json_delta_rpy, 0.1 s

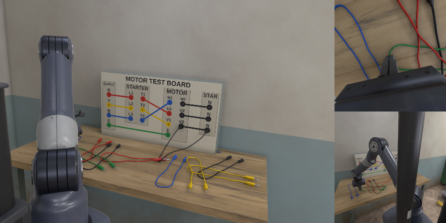R 492 298 15, 26 0 -97, -1 -100 0, 1. Base. Camera -459 -458 503, 92 30 -25, 32 -94 5

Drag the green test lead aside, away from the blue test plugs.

{"arm": {"position": {"x": 0.9, "y": 2.9, "z": 1.1}, "rotation": {"roll": -0.1, "pitch": 0.1, "yaw": 0.2}, "grip": 0.00}}
